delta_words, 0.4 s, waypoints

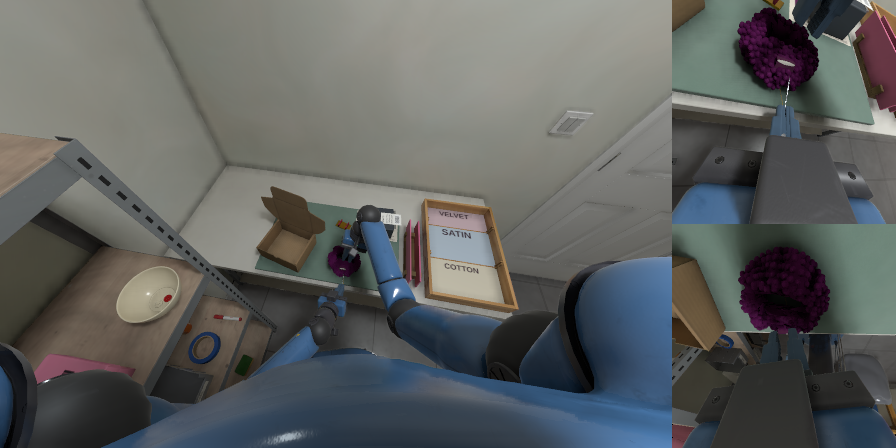R 44 790 395, -28 94 -18, 95 25 -17, 14. L 20 859 294, 32 55 77, 95 -20 -26, 0. Base. Head -7 55. Camera 896, 0 82 57, 100 0 0

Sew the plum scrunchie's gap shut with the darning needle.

R right 1 away 1 tipaway 1 ccw 6 tipright 1 L right 0 close 1 B500500500 E500500
